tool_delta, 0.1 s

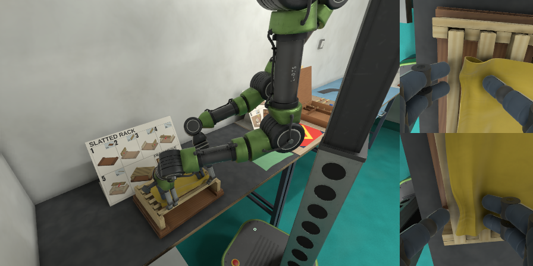R 9 616 664, 0 100 0, -63 0 78, 34, tips 0 -26 146, 12 25 147, -12 25 147. L -138 617 543, -1 100 0, -63 -1 78, 34, tips 0 26 146, 12 -25 147, -12 -25 147. Base. Camera 734, -1 51 86, 100 2 0

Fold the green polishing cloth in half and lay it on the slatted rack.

R499479501500500500516t500488500i500512500m500512500 L500478501500500500516t500512500i500489500m500488500 B500500500
